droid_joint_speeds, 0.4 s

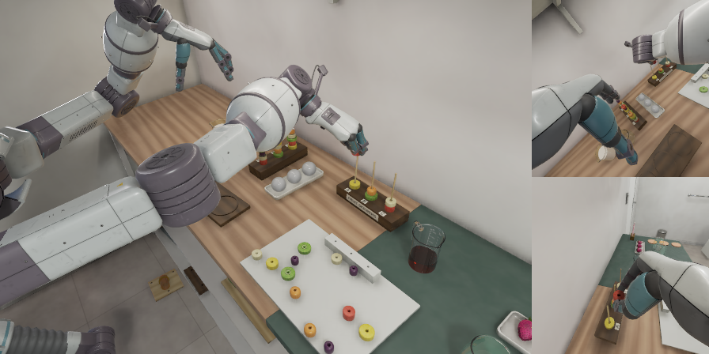R joints 132 1 -101 49 -121 89 -47, 1033 28 204, 45 11 -88, 24 -97 0, 8, tips 21 39 153, 23 78 155, 9 55 79. L joints 114 50 -38 112 68 -112 45, 689 273 398, 0 0 -100, -100 0 0, 119, tips 22 14 152, 30 -130 154, 6 -130 154. Torso joints 363. Base. Camera 584 -699 756, 19 78 -60, 94 -32 -11

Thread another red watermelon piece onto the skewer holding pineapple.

[-0.11, -0.21, 0.15, -0.40, -0.16, -0.05, -0.17, 1.00, 0.000, 0.000, 0.000, 0.000, 0.000, 0.000, 0.000, 0.000, 0.000, 0.01, -0.01, 0.00, 0.00, 0.00, -0.01, 0.01, 0.00, 0.000, 0.000, 0.000, 0.000, 0.000, 0.000, 0.000, 0.000, 0.000, -0.002, 0.000, 0.000, 0.000]
